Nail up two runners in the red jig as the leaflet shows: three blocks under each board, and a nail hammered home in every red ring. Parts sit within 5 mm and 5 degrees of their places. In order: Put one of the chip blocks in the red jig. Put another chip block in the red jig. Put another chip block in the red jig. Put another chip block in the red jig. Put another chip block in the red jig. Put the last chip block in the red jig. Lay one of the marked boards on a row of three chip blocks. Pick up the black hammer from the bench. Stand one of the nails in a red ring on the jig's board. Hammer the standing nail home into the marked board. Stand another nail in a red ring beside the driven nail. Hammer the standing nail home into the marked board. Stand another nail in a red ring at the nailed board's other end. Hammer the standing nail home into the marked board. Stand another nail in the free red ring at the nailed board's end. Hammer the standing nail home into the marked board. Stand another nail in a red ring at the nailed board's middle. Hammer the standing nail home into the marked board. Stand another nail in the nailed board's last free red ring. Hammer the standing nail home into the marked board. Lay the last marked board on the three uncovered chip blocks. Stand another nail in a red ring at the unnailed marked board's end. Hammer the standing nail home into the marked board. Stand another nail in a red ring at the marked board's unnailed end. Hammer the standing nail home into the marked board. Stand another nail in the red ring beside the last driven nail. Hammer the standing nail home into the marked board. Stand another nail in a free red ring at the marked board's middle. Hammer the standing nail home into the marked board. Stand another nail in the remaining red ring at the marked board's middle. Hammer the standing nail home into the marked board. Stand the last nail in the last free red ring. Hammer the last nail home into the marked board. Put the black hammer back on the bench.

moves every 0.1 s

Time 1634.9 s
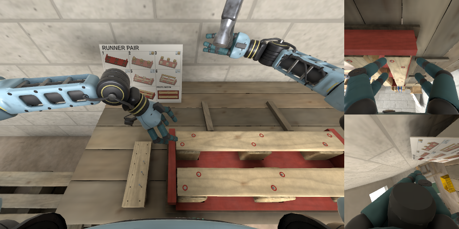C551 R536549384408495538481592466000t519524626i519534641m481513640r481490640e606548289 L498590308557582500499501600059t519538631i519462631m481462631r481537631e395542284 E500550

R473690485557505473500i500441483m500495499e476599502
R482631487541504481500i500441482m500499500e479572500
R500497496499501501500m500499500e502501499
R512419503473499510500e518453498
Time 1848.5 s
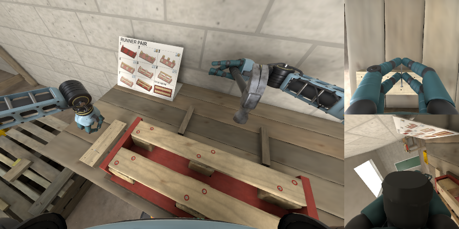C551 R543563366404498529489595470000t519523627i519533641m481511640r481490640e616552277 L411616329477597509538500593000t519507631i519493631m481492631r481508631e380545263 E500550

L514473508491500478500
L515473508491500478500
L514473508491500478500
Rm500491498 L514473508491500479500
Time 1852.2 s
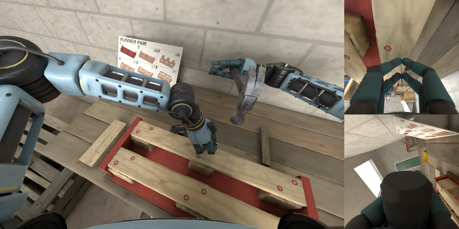C551 R542563366404498529489595470000t519524627i519533641m481509639r481490640e615552277 L532599298547588491521498598000t519507631i519493631m481492631r481508631e431531299 E500550

hold
hold
Rm500492498 L500501498
Rm500493499 L500503498
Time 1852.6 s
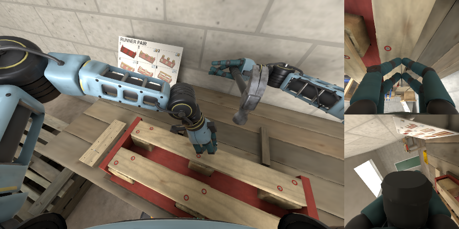C551 R542563366404498529489595470000t519523627i519533641m481509639r481490640e615552277 L532599298547588491521498598000t519507631i519493631m481492631r481508631e431531299 E500550

L500505498
Rm500493499 L500506498501500500500
L500506498
Rt499532463 L500506498
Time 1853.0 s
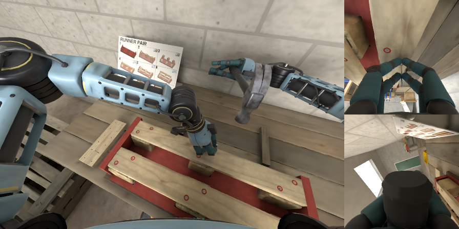C551 R542563366404498529489595470000t519523627i519533641m481513640r481490640e615552277 L532601298547588492521498598000t519507631i519493631m481492631r481508631e432531300 E500550

hold
Rm500489497
hold
hold
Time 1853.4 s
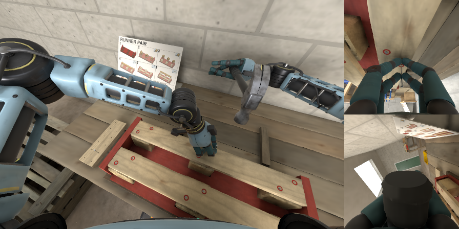C551 R542563366404498529489595470000t518523627i519533641m481510640r481490640e615552277 L532602298547588492521498598000t519507631i519493631m481492631r481508631e433532300 E500550

hold
Rt500532463
hold
hold
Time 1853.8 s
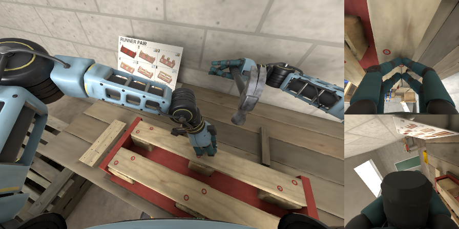C551 R542563366404498529489595470000t518523627i519533641m481509639r481490640e615552277 L532602298547588492521498598000t519507631i519493631m481492631r481508631e433532300 E500550

Rt501532463
R499499498495500499500
R500501498
R499528498503500495500e497509503
R496591500524501489500e486538514
